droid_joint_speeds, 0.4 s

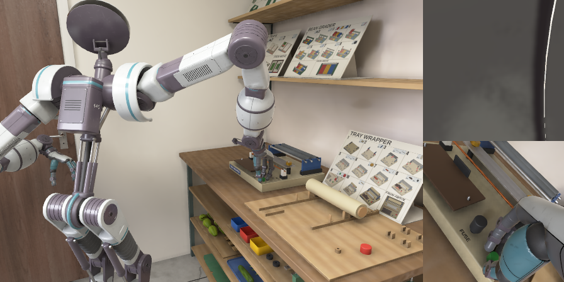R joints 58 119 -90 126 8 -23 104, 312 -659 886, 0 1 -100, 89 -46 -1, 18, tips 21 38 154, 33 74 155, 9 79 154. L joints -25 31 34 130 98 -102 -63, 154 340 844, -36 -28 -89, -25 95 -19, 93, tips 21 -1 153, 30 -115 154, 6 -115 154. Torso joints 496. Base. Camera -1045 -809 1397, 93 27 -24, 28 -96 -2

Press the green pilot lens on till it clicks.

[-0.04, 0.07, 0.06, 0.04, 0.05, 0.03, -0.02, 0.86, 0.000, 0.003, 0.000, 0.000, 0.000, 0.000, 0.000, -0.006, 0.000, 0.00, 0.00, 0.00, 0.00, 0.00, 0.00, 0.00, 0.22, 0.000, 0.000, 0.000, 0.000, 0.000, 0.000, 0.000, 0.000, 0.000, 0.000, 0.000, 0.000, 0.000]
